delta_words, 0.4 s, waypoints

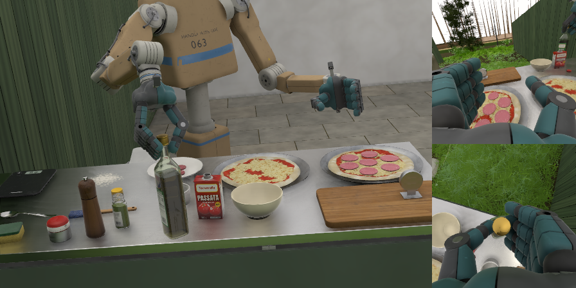R -192 480 1349, 9 83 -55, -97 -5 -24, 17, tips 0 -31 180, 43 12 184, 14 12 184, -14 12 184, -43 12 184. L 372 547 1816, -14 0 -99, -98 13 14, 91, tips 0 60 180, 43 -57 183, 14 -57 183, -14 -57 183, -43 -57 183. Camera 741, -3 34 94, 100 10 0

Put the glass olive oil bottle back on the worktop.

R up 1 away 1 tipaway 0 open 7t500496500i500505500m500505500r500505500l500505500 L away 1 tipaway 0 open 1t500501500i500500500m500500500r500500500l500500500
